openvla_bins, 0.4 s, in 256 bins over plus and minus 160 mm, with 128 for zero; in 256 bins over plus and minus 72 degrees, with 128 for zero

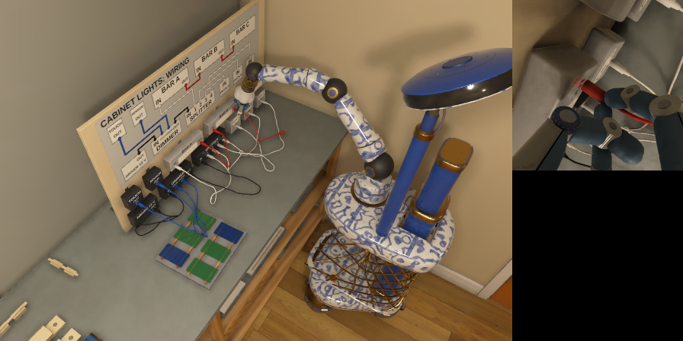R -80 -278 1824, -29 46 84, 77 63 -8, 22, tips 0 28 101, 8 12 144, -9 11 143. Base. Camera 1360, 0 -65 -76

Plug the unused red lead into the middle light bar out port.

128 128 128 128 128 128 58 128 128 129 129 127 129 127 127 129 128 128 128
